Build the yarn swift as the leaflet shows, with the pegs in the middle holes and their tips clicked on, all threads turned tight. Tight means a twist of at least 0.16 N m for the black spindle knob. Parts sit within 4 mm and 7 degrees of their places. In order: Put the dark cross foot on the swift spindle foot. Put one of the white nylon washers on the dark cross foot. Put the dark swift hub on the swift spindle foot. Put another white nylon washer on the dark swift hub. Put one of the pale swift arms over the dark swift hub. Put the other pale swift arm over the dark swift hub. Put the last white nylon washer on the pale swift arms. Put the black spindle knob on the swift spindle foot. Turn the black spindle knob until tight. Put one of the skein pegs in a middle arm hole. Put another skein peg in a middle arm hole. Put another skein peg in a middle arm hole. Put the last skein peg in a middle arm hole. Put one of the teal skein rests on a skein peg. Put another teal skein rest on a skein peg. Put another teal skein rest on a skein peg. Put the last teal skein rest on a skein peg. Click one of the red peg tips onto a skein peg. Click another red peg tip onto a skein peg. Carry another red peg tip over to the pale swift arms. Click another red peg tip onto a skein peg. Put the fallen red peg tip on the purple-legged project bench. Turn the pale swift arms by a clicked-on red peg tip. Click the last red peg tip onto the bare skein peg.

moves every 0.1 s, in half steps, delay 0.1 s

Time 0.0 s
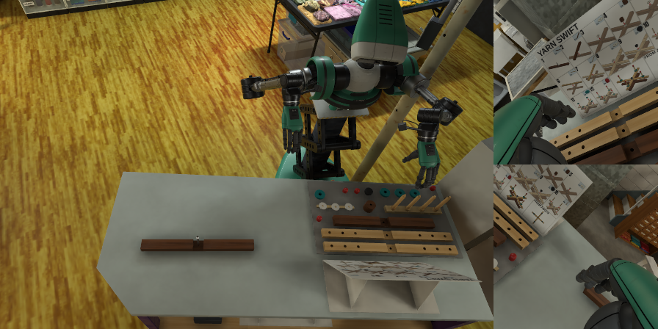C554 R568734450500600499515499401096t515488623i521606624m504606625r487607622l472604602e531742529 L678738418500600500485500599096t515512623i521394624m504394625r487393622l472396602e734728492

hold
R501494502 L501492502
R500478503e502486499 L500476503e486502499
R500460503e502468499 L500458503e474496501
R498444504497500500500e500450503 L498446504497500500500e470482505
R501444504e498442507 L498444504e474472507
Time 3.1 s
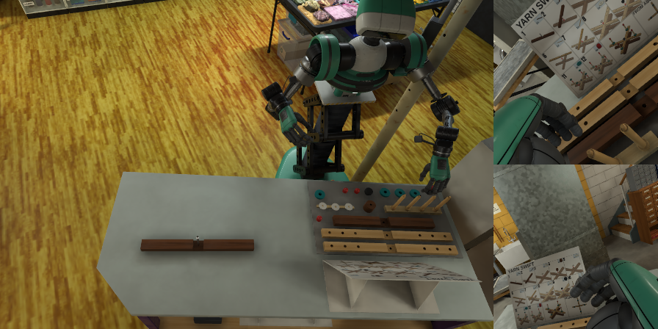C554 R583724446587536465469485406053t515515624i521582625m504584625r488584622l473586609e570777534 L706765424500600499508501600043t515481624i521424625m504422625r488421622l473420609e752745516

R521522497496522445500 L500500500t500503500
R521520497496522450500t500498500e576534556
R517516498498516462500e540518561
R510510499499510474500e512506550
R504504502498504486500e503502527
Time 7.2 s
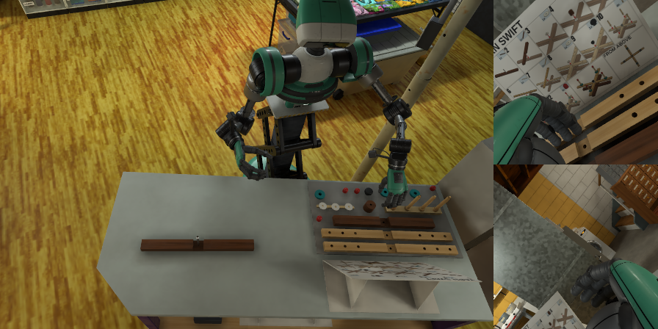C554 R539727413593499463463500407058t515510624i521583626m504584625r488584622l473586609e523785515 L662771409500600500496501600047t515484624i521423625m504422625r488421622l473420609e695748509

L531580510500506500500
L529574509500506500500
L522558507
L515538505500502500500
L505518503
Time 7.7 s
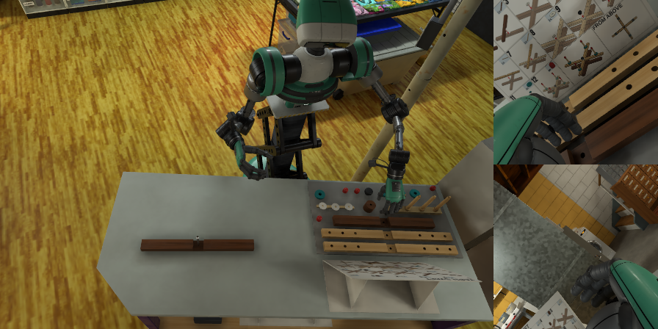C554 R539727413593499463463500407058t515510624i521583626m504584625r488584622l473586609e523785515 L668789411500600500500500600047t515484624i521423625m504422625r488421622l473420609e696753515

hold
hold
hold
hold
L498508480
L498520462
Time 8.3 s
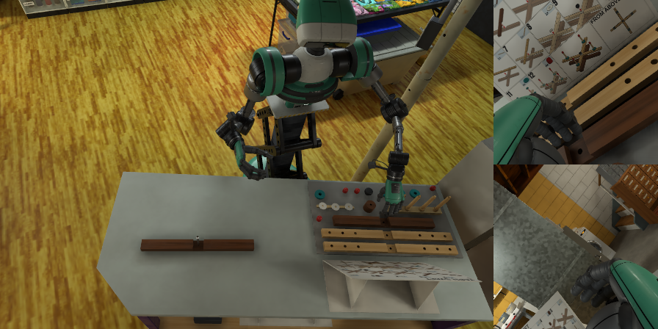C554 R539727413593499463463500407058t515510624i521583626m504584625r488584622l473586609e523785515 L669791410500600500501500600047t515484624i521423625m504422625r488421622l473420609e696753515

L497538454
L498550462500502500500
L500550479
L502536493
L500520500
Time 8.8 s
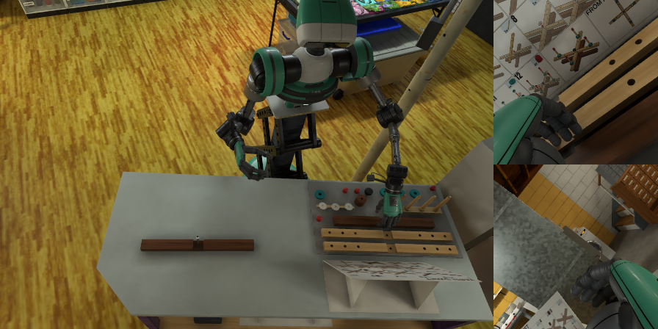C554 R539727413593499463463500407058t515510624i521583626m504584625r488584622l473586609e523785515 L669801402500600500502500600047t515484624i521423625m504422625r488421622l473420609e689755509

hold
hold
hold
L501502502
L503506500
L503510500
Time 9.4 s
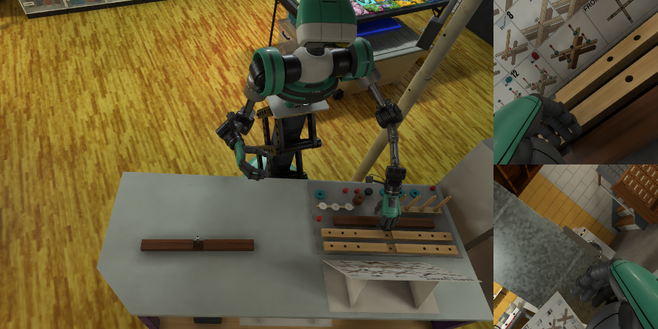C554 R539727413593499463463500407058t515510624i521583626m504584625r488584622l473586609e523785515 L669803402500600500502500600047t515484624i521423625m504422625r488421622l473420609e689755509

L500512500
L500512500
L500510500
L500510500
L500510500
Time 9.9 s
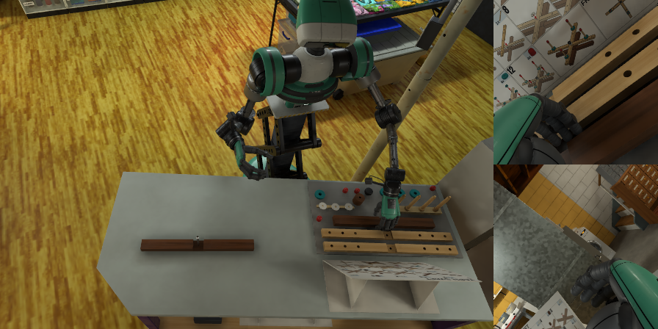C554 R539727413593499463463500407058t515510624i521583626m504584625r488584622l473586609e523785515 L669805402500600500502500600047t515484624i521423625m504422625r488421622l473420609e688756509

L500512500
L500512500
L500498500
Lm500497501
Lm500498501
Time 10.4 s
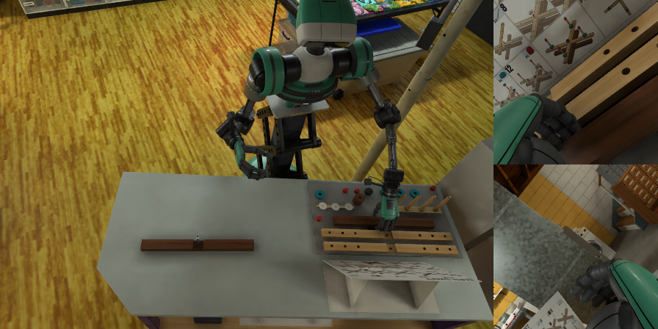C554 R539727413593499463463500407058t515510624i521583626m504584625r488584622l473586609e523785515 L669806402500600499502501600046t515484624i521423625m504423625r488421622l473420609e688756509

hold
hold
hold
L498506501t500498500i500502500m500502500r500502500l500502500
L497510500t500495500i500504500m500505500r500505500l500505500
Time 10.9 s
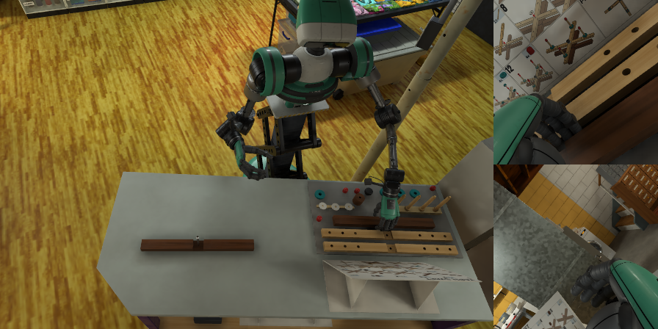C554 R539727413593499463463500407058t515510624i521583626m504584625r488584622l473586609e523785515 L669806402500600500501500600046t515484624i521423625m504423625r488421622l473420609e688756509

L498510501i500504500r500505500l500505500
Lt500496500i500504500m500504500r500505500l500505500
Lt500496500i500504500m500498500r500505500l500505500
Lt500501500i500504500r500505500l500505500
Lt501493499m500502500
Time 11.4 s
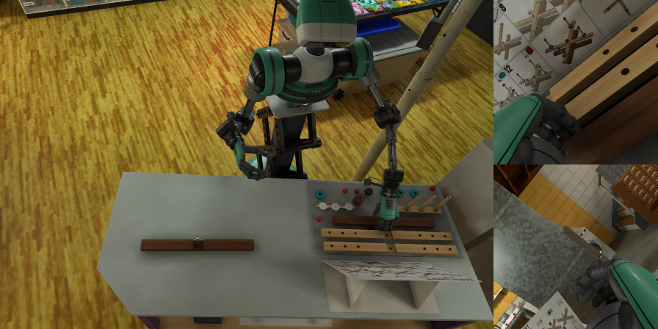C554 R539727413593499463463500407058t515510624i521583626m504584625r488584622l473586609e523785515 L669807402500600499501501600038t515480624i521428625m504427625r488430622l472428609e688757510

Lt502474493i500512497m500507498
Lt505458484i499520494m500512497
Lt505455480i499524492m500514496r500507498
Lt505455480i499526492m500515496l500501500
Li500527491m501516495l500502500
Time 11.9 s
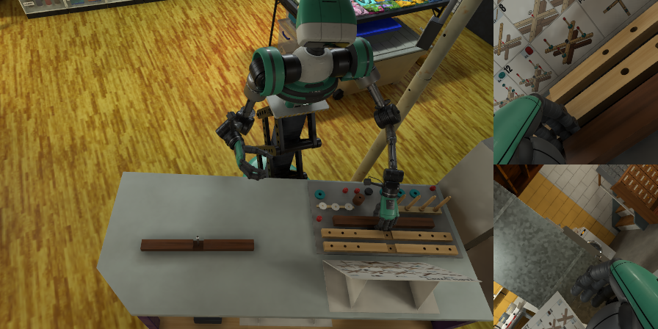C554 R539727413593499463463500407058t515510624i521583626m504584625r488584622l473586609e523785515 L668807402500600499502501600033t515476624i520428625m504428625r487431621l472430609e688757510

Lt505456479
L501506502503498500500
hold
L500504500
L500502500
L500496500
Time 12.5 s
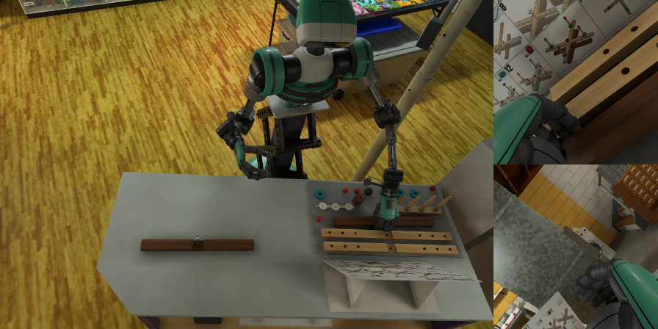C554 R539727413593499463463500407058t515510624i521583626m504584625r488584622l473586609e523785515 L669807402500600500501500600033t516476624i522428625m504428625r488432621l472432609e688757509

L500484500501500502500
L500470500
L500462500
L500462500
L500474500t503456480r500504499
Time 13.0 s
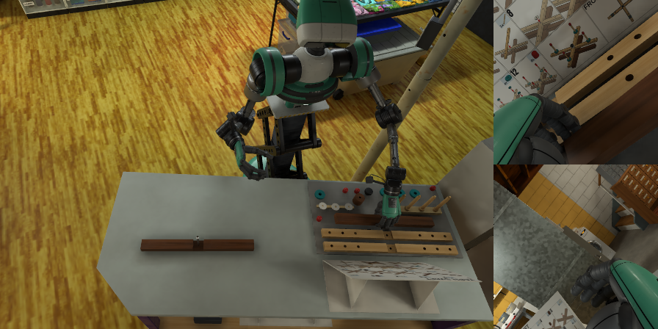C554 R539727413593499463463500407058t515510624i521583626m504584625r488584622l473586609e523785515 L669801402500600500501500600033t516476624i523428625m505427625r488437620l472432609e689755509

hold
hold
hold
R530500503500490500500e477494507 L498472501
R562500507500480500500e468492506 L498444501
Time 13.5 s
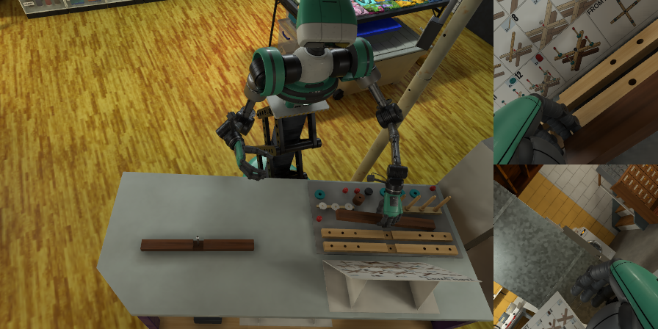C554 R541727413594499465465500406058t515510624i521583626m504584625r488584622l473586609e522785515 L669799402499600500501500600033t515476624i523428625m505427626r488438620l472432609e690754509

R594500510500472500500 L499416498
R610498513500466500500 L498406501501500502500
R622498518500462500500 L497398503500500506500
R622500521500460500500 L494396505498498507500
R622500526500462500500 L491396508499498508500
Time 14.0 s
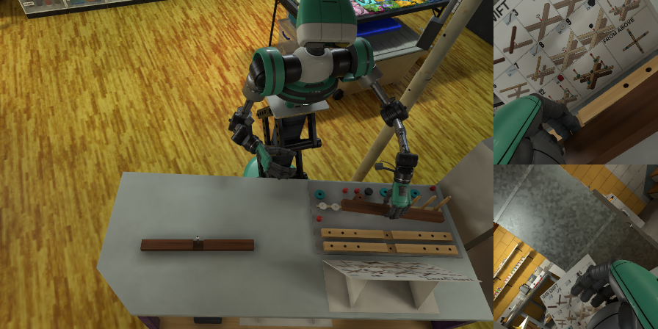C554 R569728418600499494494500400058t515510624i521583626m504584625r488584622l473586609e520784511 L668775403496600499500501600033t514476624i523428625m505427626r488438620l472432609e693748507

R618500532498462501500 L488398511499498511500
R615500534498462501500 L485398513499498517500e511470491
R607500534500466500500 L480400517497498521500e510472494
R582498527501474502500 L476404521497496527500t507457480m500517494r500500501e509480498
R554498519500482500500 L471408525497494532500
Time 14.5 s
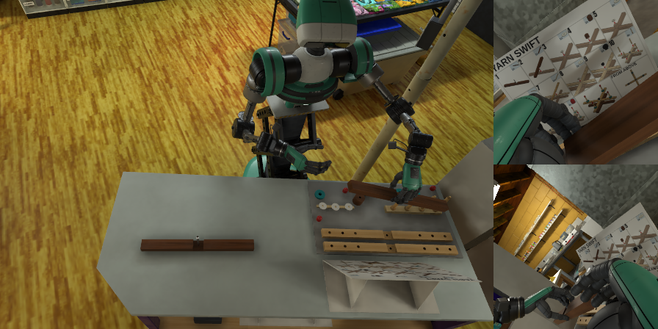C554 R595728427598499522522500402058t515510624i521583626m504584625r488584622l473586609e524784504 L664753406483599498499502600033t514476624i523428625m505427626r488438620l472432609e695742505

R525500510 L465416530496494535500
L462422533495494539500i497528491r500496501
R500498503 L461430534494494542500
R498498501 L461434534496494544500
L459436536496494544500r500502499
